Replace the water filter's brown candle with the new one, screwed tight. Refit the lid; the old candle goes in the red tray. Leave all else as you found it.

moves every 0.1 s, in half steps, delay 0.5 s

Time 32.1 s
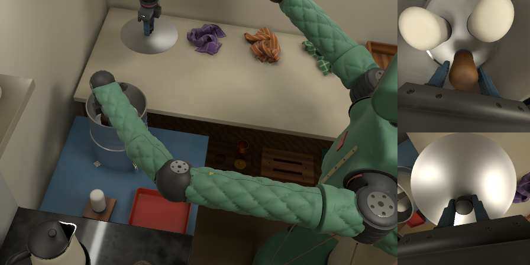C553 R477804597500600500530500595035e604756616 L443846513500600500535500406059e511770406

L501496497500606500500
L503496497501608502500e503514528
L503496497500606500500
L501496497500608500500
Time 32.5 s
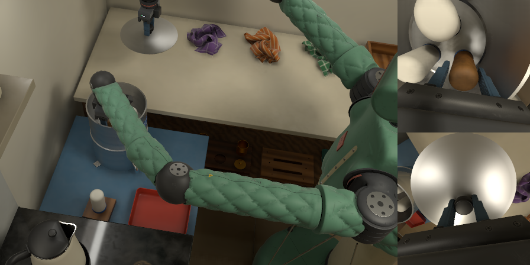C553 R477804597500600500530500595035e604756616 L443846513500600500460500408059e511772405

L502494499500606500500
L503498497502608499500
L503496495502606499500
L501496496500606500500
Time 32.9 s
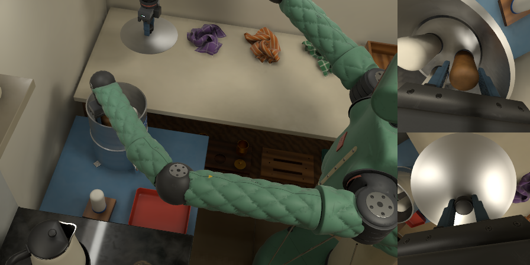C553 R478804597500600500530500595035e604758616 L443846513500600500408500461059e511772405

L501496497500604500500
L504498499500606500500
L503498497500600500500
L503498497500566500500
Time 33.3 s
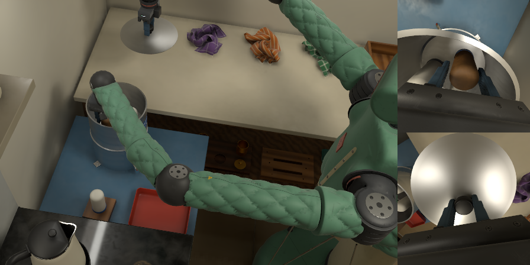C553 R477803597500600500530500595035e604757616 L443846513500600500407500536059e511774405

L501496497500524500500
hold
L501496497500500500460
L501496497500500500460
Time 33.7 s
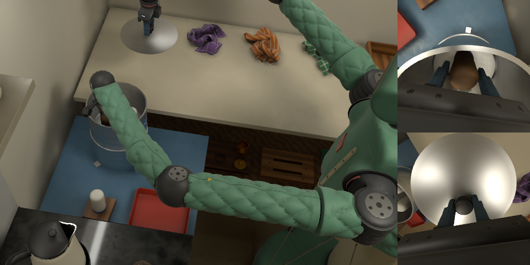C553 R477804597500600500530500595035e604757616 L443846513500600500456500590059e511776405

L503496497501500502460
L503496497501500502490
L503496497500492500490
L503496497500458500490e504510530
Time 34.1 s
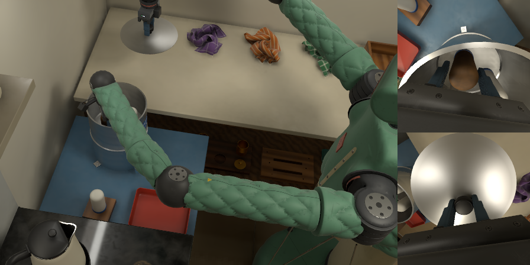C553 R477803597500600500530500595035e604757616 L443846513500600499466501594056e511776405

L503496497501418502500
L503496497501398502500
L503496497500392500500
L503496497501390502500
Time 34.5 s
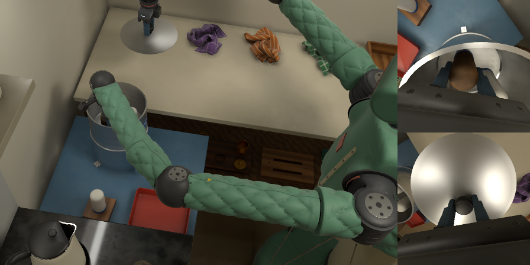C553 R477804597500600500530500595035e604757616 L443846513500600499464501593049e511776405

L503496497501392502500
L503496497500394500500e505504532
Re477516487 L503496497500396500500
L503496497500394500500
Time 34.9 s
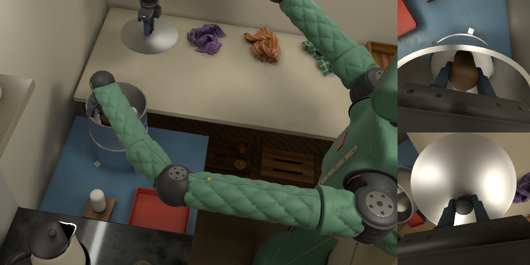C553 R478804597500600500530500595035e604757616 L443846513501600500415501553049e511775405

L503496497500394500500
L503496497500394500500
L503496497500394500500
L503496497498392501500
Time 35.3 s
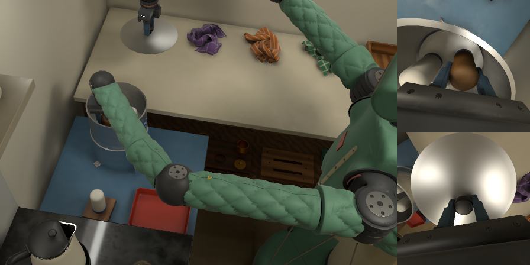C553 R477803597500600500530500595035e604757616 L443846513501600500402501479049e511773405

L503496497498394501500
L503496497500394500500
L503496497500394500500e503504535
L503496497500392500500
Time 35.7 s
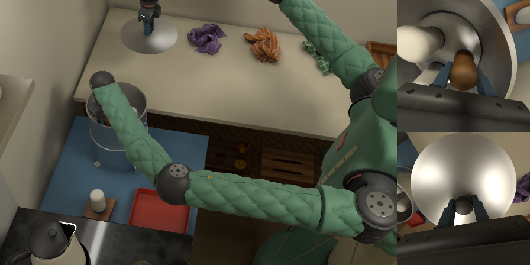C553 R477803597500600500530500595035e604757616 L443846513500600500444501417049e511772405

L503494497500392500500
L503494497499392498500
L503494497499394498500
L503494497499394498500
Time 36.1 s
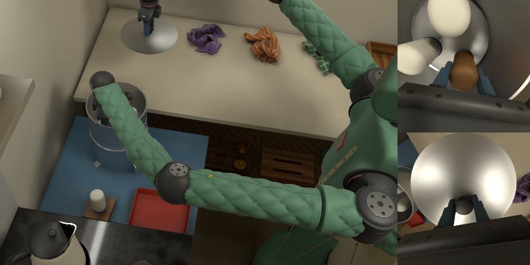C553 R477804597500600500530500595035e604757616 L443846513500600501515501401049e511770405

L503492497499394498500
L503492497499394498500
L503492497500400500500
L503492497500434500500
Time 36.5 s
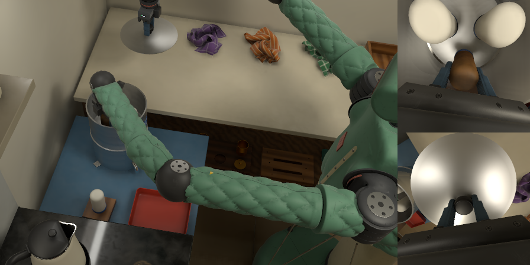C553 R477804597500600500530500595035e604758616 L443846513500600500580501440049e512768406

hold
hold
hold
L501480497
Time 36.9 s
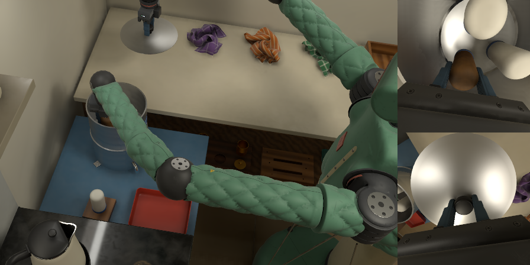C553 R477804597500600500530500595035e604758616 L443846513499600500600501509049e512766406

L501462497500502500500
L503436497500506500500
L503416497500508500500
L501392497502510499500
L501378497500512500500
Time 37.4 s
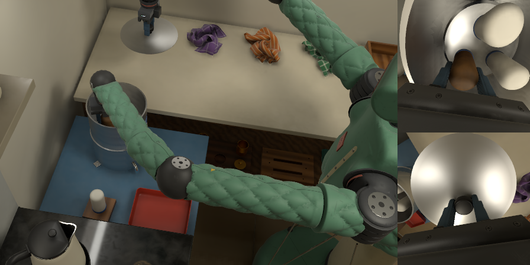C553 R477804597500600500530500595035e604758616 L443845513500600500598501521049e512766406

L503376495500514500500
L508384493500514500500
L518406479500512500500
L534432463500512500500e503474478
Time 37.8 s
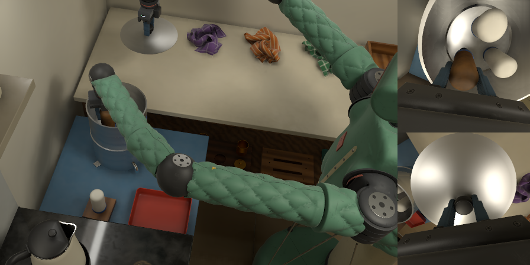C553 R477803597500600500530500595035e604758616 L443832513500600500599500516049e513758405

L553462438500514500500e499480441
L572480421499516498500e499490416
L584494406499518498500e501496398
L587504407501518497500
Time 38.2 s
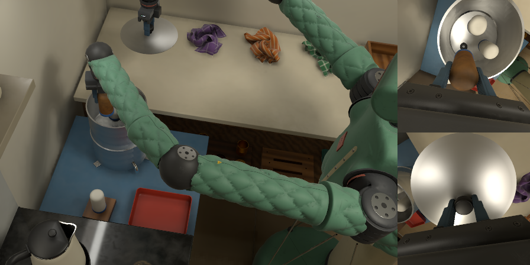C553 R477804597500600500530500595035e604758616 L444808512500600500600500507049e514747403

L589518407499520498500
L585536408496520499500
L574560414480520503500
L567580416460522507500
